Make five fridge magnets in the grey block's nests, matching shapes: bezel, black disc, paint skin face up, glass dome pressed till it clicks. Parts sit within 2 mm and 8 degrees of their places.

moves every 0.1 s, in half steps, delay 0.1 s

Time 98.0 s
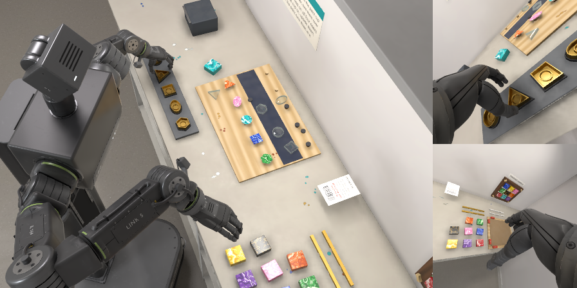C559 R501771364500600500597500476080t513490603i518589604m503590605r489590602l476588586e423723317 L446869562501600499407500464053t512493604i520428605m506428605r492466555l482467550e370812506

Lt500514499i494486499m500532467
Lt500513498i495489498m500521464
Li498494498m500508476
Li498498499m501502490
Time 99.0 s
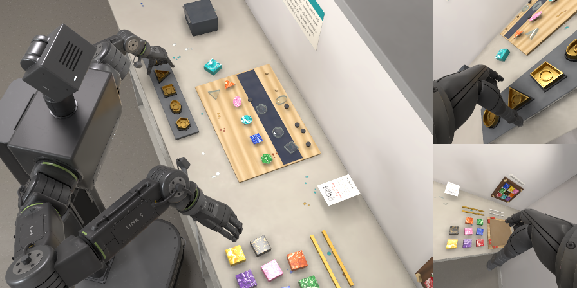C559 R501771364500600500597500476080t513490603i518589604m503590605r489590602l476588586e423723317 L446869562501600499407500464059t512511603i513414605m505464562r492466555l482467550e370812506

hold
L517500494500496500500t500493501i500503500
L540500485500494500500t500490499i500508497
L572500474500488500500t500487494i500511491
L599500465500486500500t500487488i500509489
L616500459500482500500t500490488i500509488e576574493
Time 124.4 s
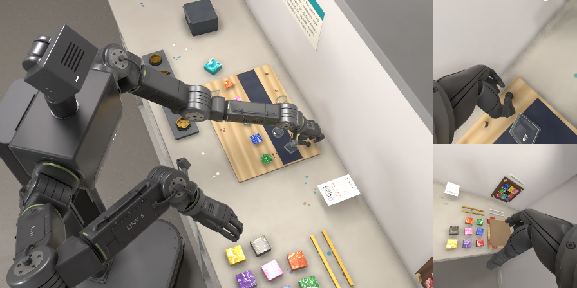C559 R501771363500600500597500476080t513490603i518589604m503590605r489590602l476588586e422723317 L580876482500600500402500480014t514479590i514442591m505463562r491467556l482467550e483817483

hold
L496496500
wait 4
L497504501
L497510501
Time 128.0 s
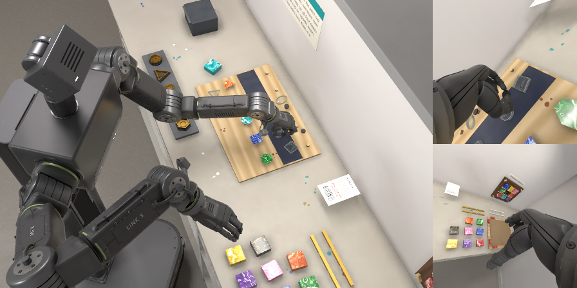C559 R501771363500600500597500476080t513490603i518589604m503590605r489590602l476588586e422723317 L554870487501600500401501489006t515475590i515450592m505463556r492465550l482465545e456835494

L349500530499514502500
L349500530501514503500
L349500530501514503500
L349500530499514502500
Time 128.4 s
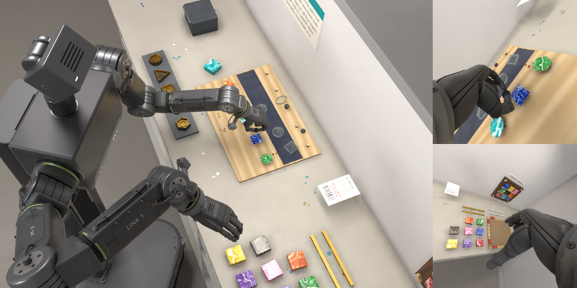C559 R501771363500600500597500476080t513490603i518589604m503590605r489590602l476588586e423723317 L528870492500600500400500497006t515475590i515450592m505463556r492465550l482465545e428838504

L349500530499514502500
L349500530500514500500
L349498530500514500500
L349498530500514500500
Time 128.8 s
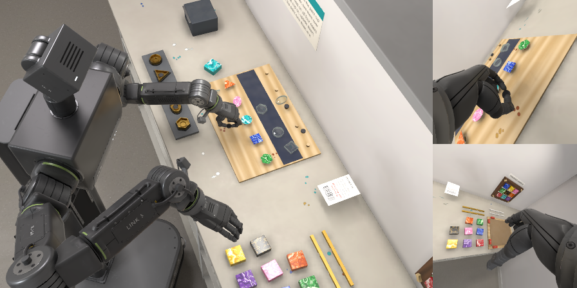C559 R501771363500600500597500476080t513490603i518589604m503590605r489590602l476588586e423723317 L504870497500600500400500505006t515475590i515450592m505463556r492465550l482465545e404833511

L354500530499514502500
L363500529499514502500
L383502526501512503500
L411506519
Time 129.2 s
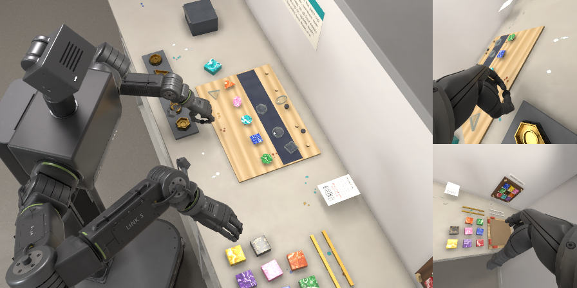C559 R501771363500600500597500476080t513490603i518589604m503590605r489590602l476588586e423723317 L484870501500600500401500511006t515475590i515450592m505463556r492465550l482465545e387823514

L442506512500506500500
hold
L486502503
L495500502500500500500
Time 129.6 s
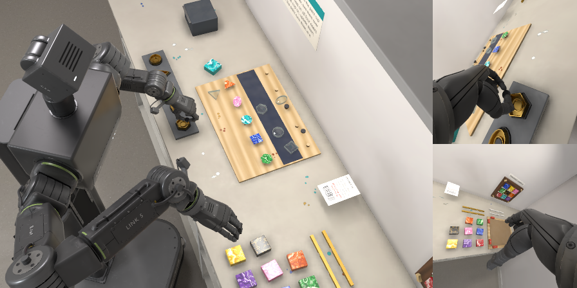C559 R501771363500600500597500476080t513490603i518589604m503590605r489590602l476588586e423723317 L472871503500600500401500515006t515475590i515450592m505463556r492465550l482465545e377813515

L497500501
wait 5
L500502500
hold
hold
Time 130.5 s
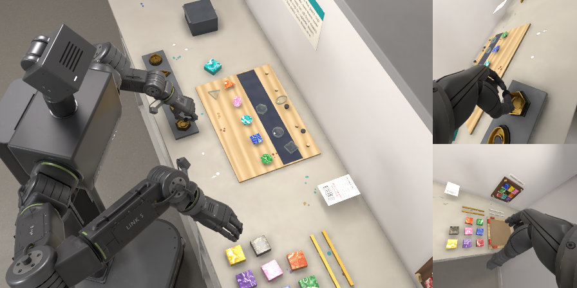C559 R501771363500600500597500476080t513490603i518589604m503590605r489590602l476588586e423723317 L472871504500600500401500515006t515475590i515450592m505463556r492465550l482465545e377813515

hold
hold
L489502502
L480506503
L477514504
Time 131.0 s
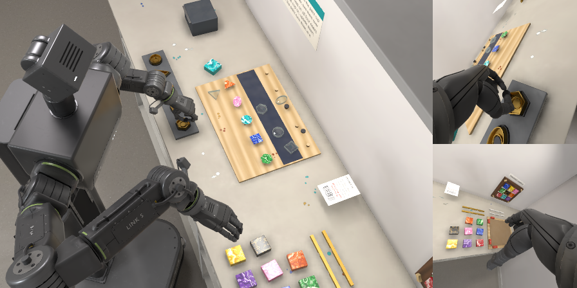C559 R501771363500600500597500476080t513490603i518589604m503590605r489590602l476588586e423723317 L471872504500600500401500515006t515475590i515450592m505463556r492465550l482465545e376812515

L480520503
L489522502
L493520502t501497499i500503499
L497516501t500499500i500501500
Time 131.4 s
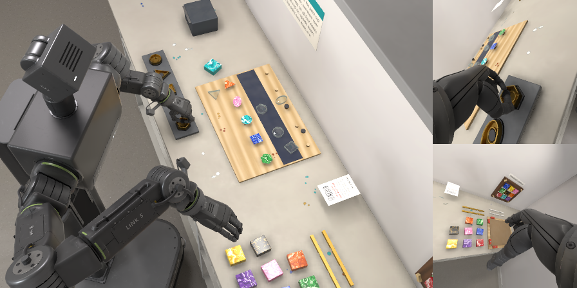C559 R501771363500600500597500476080t513490603i518589604m503590605r489590602l476588586e423723317 L469874504500600500401500515006t515475590i515449592m505463556r492465550l482465545e375811514

Lt500501500i500499500
Lt500502500i500498500
Lt500503500i500497500
L498500499i499496500m500500503r500500502l500500501
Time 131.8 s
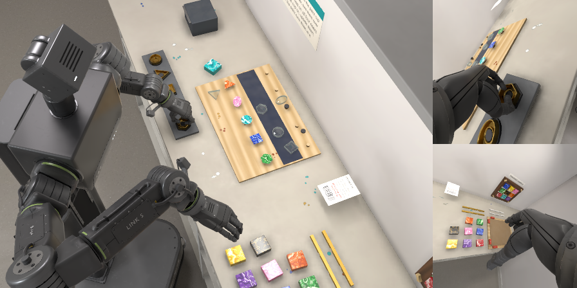C559 R501771363500600500597500476080t513490603i518589604m503590605r489590602l476588586e423723317 L469876504500600500401500515009t515477590i515448592m505463556r492465550l482465545e375812514

Lt499500500m500500504l500500502
Lm500500505l500501504
Lr500500502
Lm500500502l500501502
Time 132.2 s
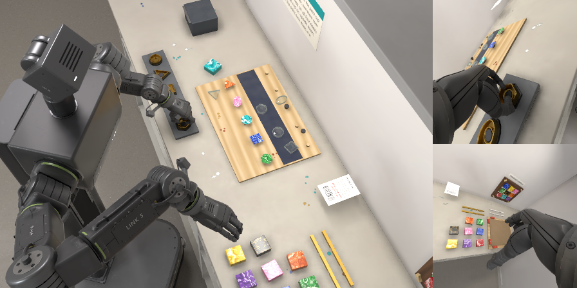C559 R501771363500600500597500476080t513490603i518589604m503590605r489590602l476588586e423723317 L469876504500600500401500515010t514477590i514445592m505463561r492465552l482466548e375812514

Lr500500502l501501502
hold
Lr500500502
L504488500
L513470499r500501501
L539462498500498500500t500503500i500497500
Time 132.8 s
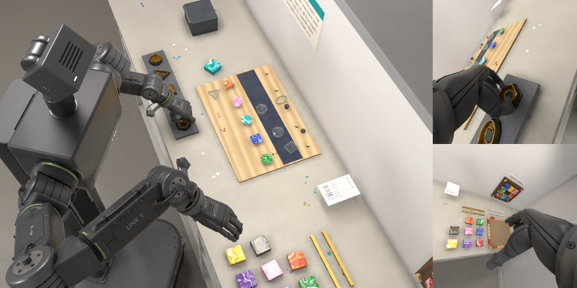C559 R501771363500600500597500476080t513490603i518589604m503590605r489590602l476588586e423723317 L469875504500600500401500515010t514477590i514445592m505463562r492465555l482467550e375812514

L577470495500492500500
L612482494500488500500e597586492
L636492492500486500500
L647496492500486500500
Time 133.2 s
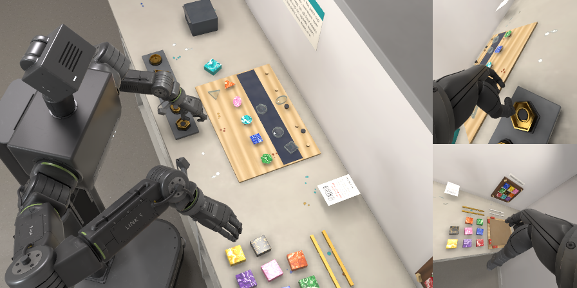C559 R501771363500600500597500476080t513490603i518589604m503590605r489590602l476588586e423723317 L484871503500600500401500511014t514480590i514442592m505463562r492466555l482467550e388823514

L651496492500486500500
L651496492501486498500
L649496491501486498500
L649496491501486498500
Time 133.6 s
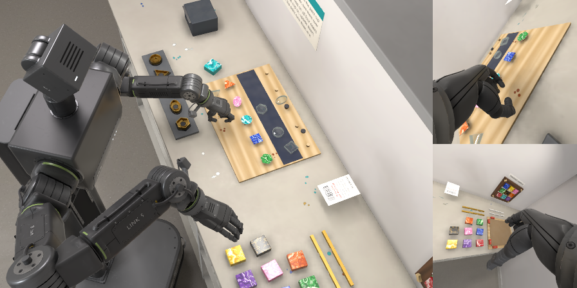C559 R501771363500600500597500476080t513490603i518589604m503590605r489590602l476588586e423723317 L508871502499600500400499503014t514480590i514442592m505463562r492466555l482467550e412834512

L649496491501486498500
L650496489501486498500
L650496489501486498500
L650498489501486498500
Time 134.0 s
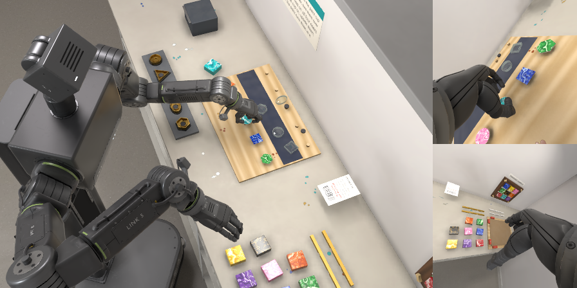C559 R501771363500600500597500476080t513490603i518589604m503590605r489590602l476588586e423723317 L530871500499600500400499496015t514480590i514442592m505463562r492466555l482467550e430837509

L649498491501486498500
L649498491501486498500
L648498488501486498500
L642500488501486498500
